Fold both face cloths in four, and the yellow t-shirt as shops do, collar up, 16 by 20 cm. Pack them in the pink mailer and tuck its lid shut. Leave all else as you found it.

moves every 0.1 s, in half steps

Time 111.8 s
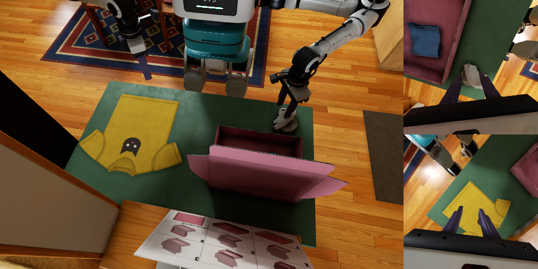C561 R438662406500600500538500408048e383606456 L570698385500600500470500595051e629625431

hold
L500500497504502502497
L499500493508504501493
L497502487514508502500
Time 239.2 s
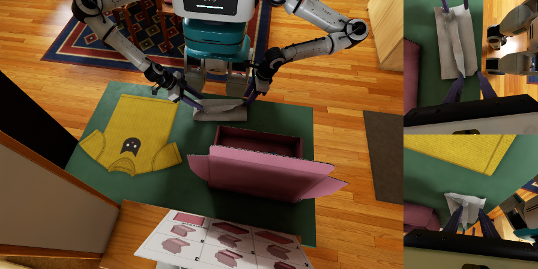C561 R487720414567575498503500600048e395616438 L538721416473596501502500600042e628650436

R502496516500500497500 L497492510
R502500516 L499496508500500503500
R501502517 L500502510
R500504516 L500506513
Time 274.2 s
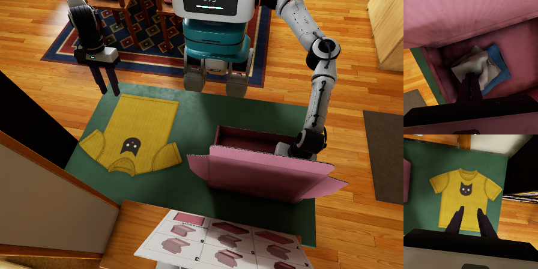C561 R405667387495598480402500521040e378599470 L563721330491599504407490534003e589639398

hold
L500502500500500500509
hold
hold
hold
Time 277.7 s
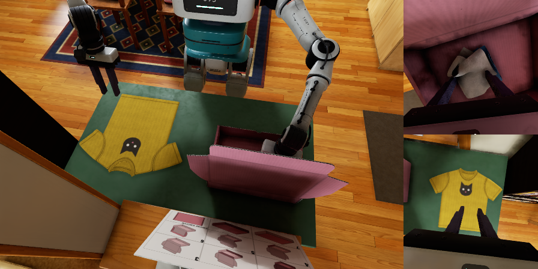C561 R405667387495598480402500521040e378599470 L552722333491600503406491534088e589639398

L501436502498490494500
L501414504498488491500
L506412508498488491500
L507424512499488493500
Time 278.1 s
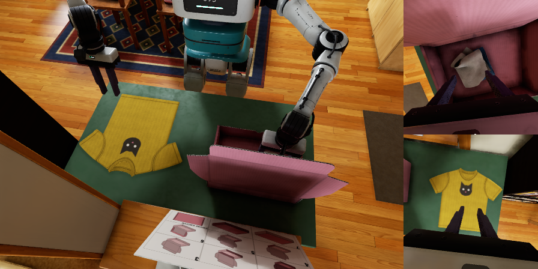C561 R405667387495598480402500521040e378599470 L553705334497600501404497526088e592631399

Re500500500 L507446512499492496500e515468506
L505464509500496497500
L502484506
L500496503
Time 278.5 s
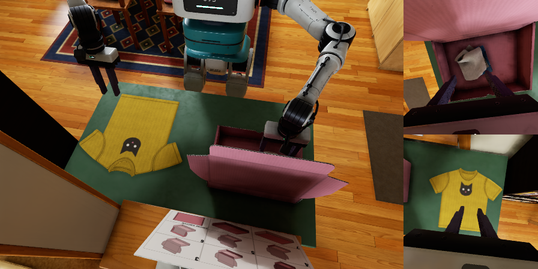C561 R405667387495598480402500521040e378599470 L554697336500600500402500522088e594627400

hold
hold
L488508492500496497491
L475518481498490494469
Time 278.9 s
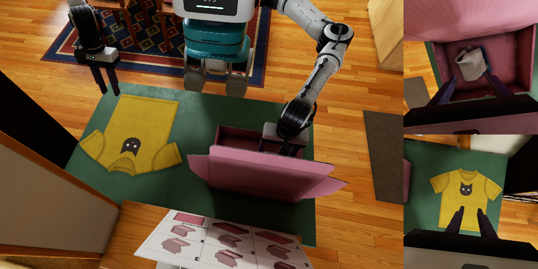C561 R406667388495598480402500521040e378599470 L552698335501600500402501520088e593627399

L459534471498486488500
L454548465499482486460
L457560465498480484461
L466564470496480485500
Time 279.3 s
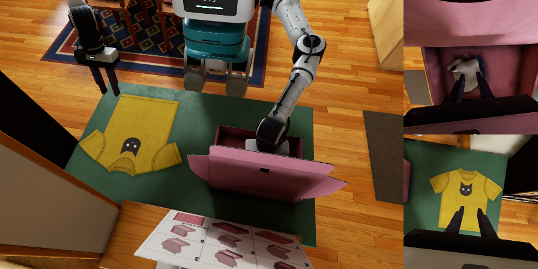C561 R405667387495598480402500521040e378599470 L543709328511599501401511506034e574632394

L477564477495488491500
L485562484498496497500
L494550489
L498532494
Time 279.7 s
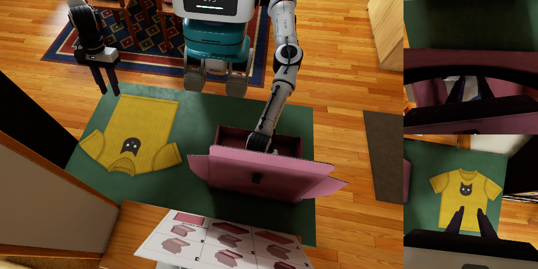C561 R405667387495598480402500521040e378599470 L541721326514599500401514502034e560640394

L500516497
L499504498
hold
hold
hold
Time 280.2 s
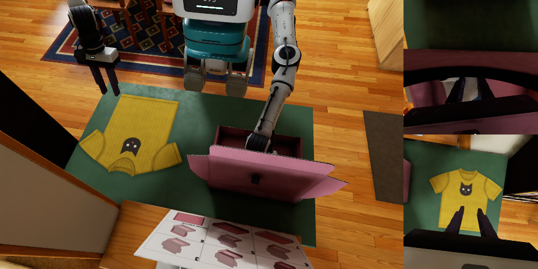C561 R405667387495598480402500521040e378599470 L541722325514599500401514502034e559641394

L500500500500500500496
hold
L500502500500500500496
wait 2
L500500500
L500500500500500500497
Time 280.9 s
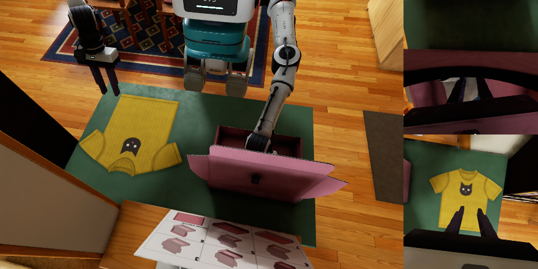C561 R405667387495598480402500521040e378599470 L541722325514599500401514502030e559641394

hold
L500500500500500500497
hold
L497502500500500500497
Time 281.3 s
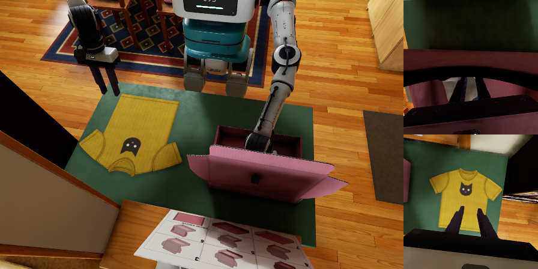C561 R405667387495598480402500521040e378599470 L541722325514599500401514502025e559641394

L494502499
L494502499500500500496
L496502501
L496502501500500500496
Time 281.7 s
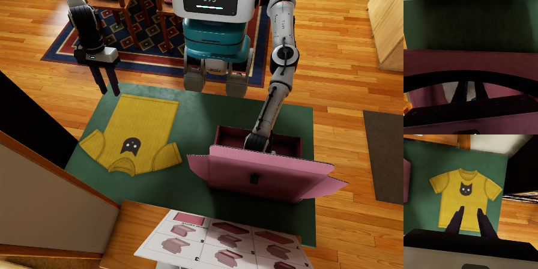C561 R405667387495598480402500521040e378599470 L539722325514599500401514502018e558641394

L494500499
L494500499500500500493
L496502501500500500493
L497502500
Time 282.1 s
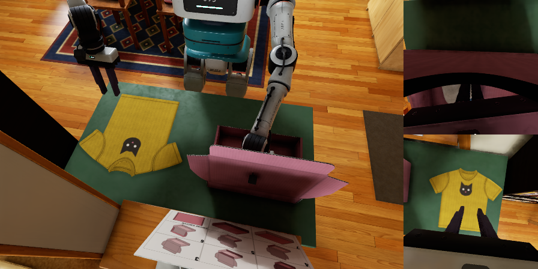C561 R405667387495598480402500521040e378599470 L538722325514599500401514502005e556641394

L493502501
L490502500
L493502501
hold
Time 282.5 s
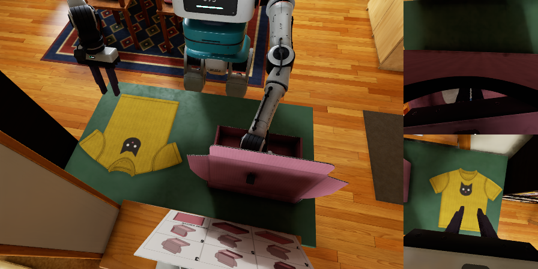C561 R405667387495598480402500521040e378599470 L537722325514599500401514502005e554642394

L500502500
hold
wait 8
L502496499
L503490500
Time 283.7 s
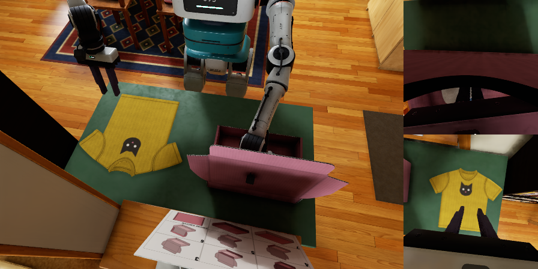C561 R405667387495598480402500521040e378599470 L537722325514599500401514502005e555641394

L506482501
L507476502500500500495
L507474502
L507478502501500502500
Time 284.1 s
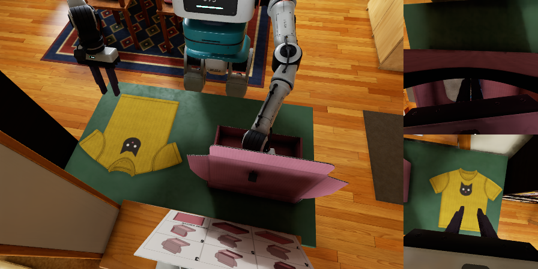C561 R405667387495598480402500521040e378599470 L538717326514599499401514502004e559639394

L506484501
L503490500
Le503490500
L500498500
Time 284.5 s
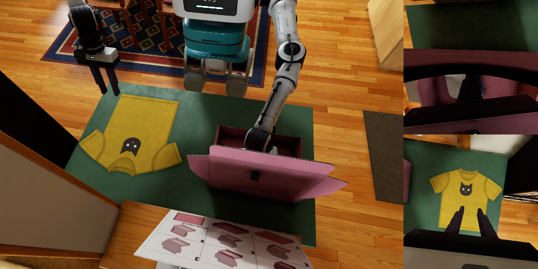C561 R405667387495598480402500521040e378599470 L539715326514599500401514502002e561637393

hold
hold
L504494502498500501500
L510486503500500503500
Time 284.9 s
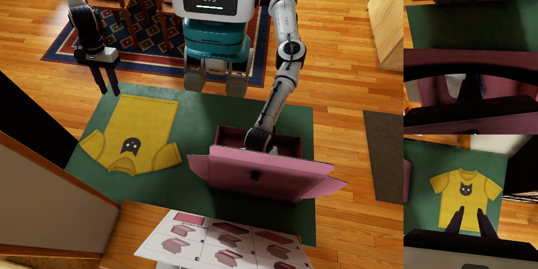C561 R405667387495598480402500521040e378599470 L539714326513599500401513502002e563636393

L517474502501500507500
L521466501500500510500
L524464501500500510500
L522464503502500512500
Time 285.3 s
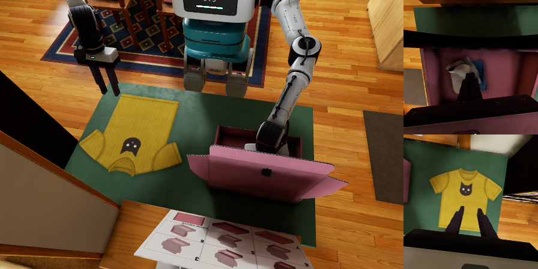C561 R405667387495598480402500521040e378599470 L544708326507600499400507502002e572633394

L522466503500500510500
L520470502501500507500
L514480502501500504500
L508486501501500504500
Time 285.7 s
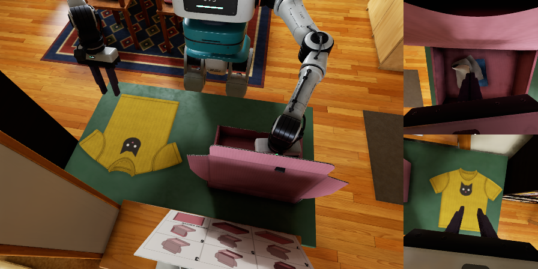C561 R405667387495598480402500521040e378599470 L548702327501600500400501502002e579630395

hold
hold
hold
hold
L507492499500498500500
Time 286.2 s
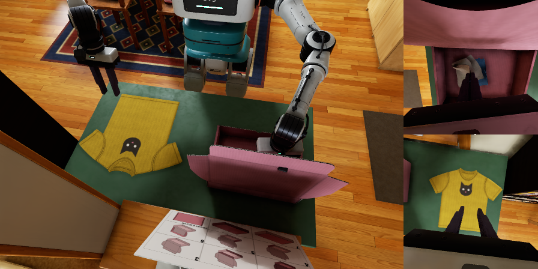C561 R405667387495598480402500521040e378599470 L548701327500600500400500502002e580630395

L517482499500496503500
L529468498499494506500
L539462497499494506500
L544464498501492507500
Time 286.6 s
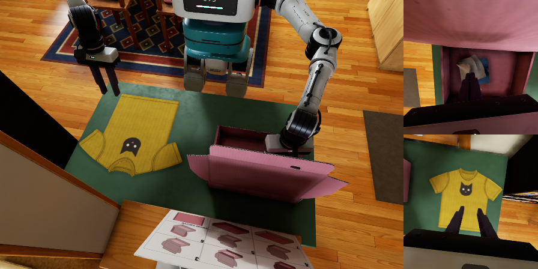C561 R405667387495598480402500521040e378599470 L554695326497600499400497499002e585627396

L546472500502492506500e526486510
L548486500501492507500e530488512
L548494500499490508500
L551500503499490511500
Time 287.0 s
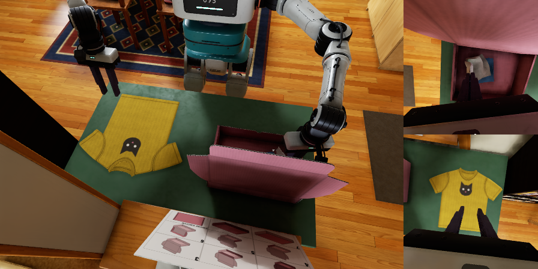C561 R405667387495598480402500521040e378600470 L565691326491600499401491492002e592626399

L552500505499490511500
L555506508500492513500
L552506507500492513500
L552508507497492512500
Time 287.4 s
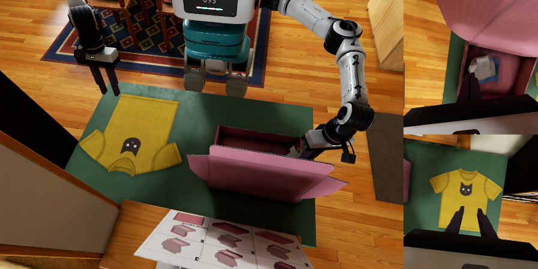C561 R405667387495598480402500521040e378600470 L576692328482598498403482485002e601628403

L549510507497492512500
L549514507497494512500
L546520507497494512500
L542524508499494511500
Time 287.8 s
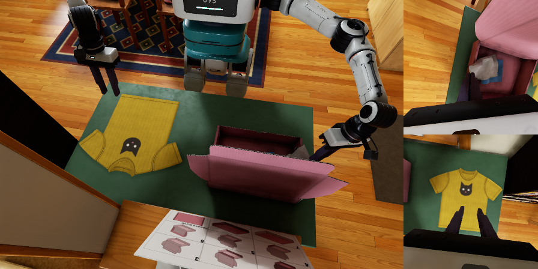C561 R405667387495598480402500521040e378600470 L587695329473596494406472481002e609631408

L536524507499496511500
L528518503499498508500
L517512502499498506500
hold
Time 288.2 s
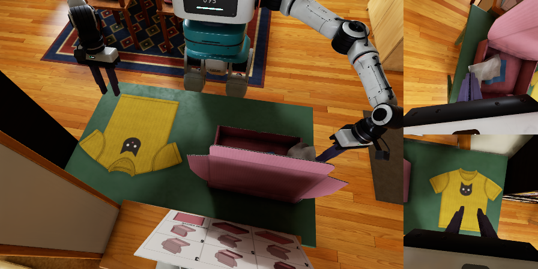C561 R405667387495598480402500521040e378600470 L593698330467594493408466480002e611633410

hold
hold
hold
hold
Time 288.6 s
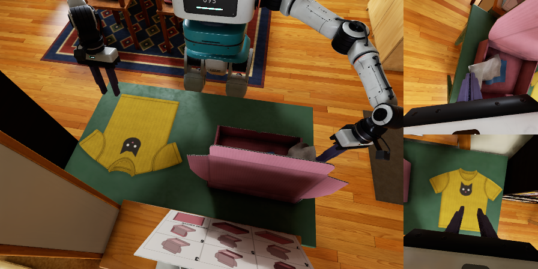C561 R405667387495598480402500521040e378600470 L593699330467594493408466479002e611634410

hold
hold
Re499490498 L494502499498500497500
L485504497498500494500
L475506494497500487500
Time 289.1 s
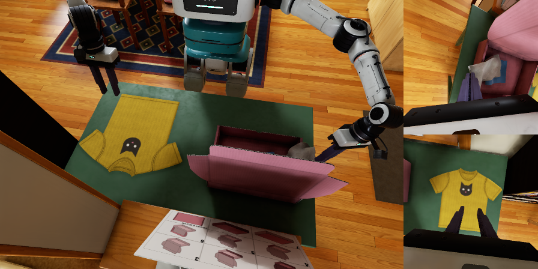C561 R406667387495598480402500521040e378598470 L592699330469595492408468480002e611632411

L465508492496502482500
L463506489496502482500
L463508491498502481500
L463508491497500480500
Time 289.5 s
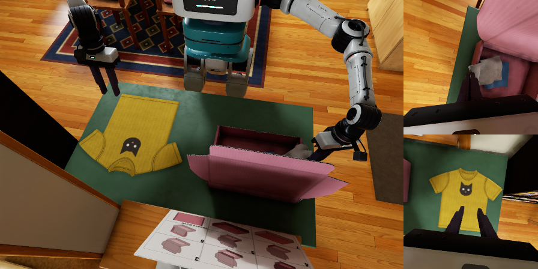C561 R405667387495598480402500521040e378598470 L584701328482598490404481481002e609631409

L463508491497500480500
L463506491495500481500
L464508493495500481500
L461506493496500482500
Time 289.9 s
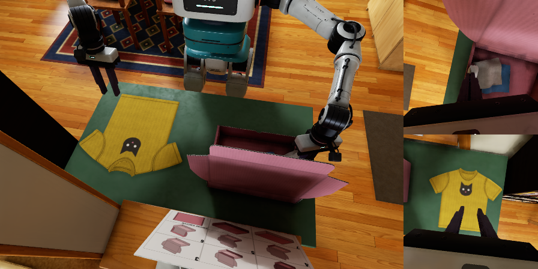C561 R405667387495598480402500521040e378598470 L577702327496599487402493481002e604630405

L459502494498500484500
L459500494496500485500
L459500494496500488500
L458500495494500489500e473490486
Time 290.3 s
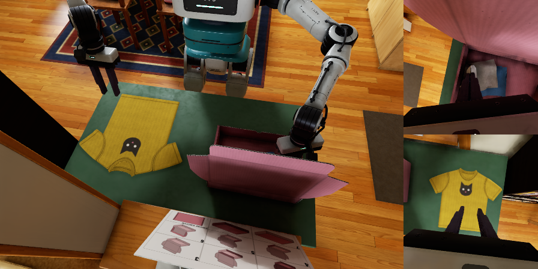C561 R405667387495598480402500521040e378598470 L567703325508598484402505481002e597630401

L459500497494500489500
L460502498496500488500
L462506500496498488500
L460514501496498488500
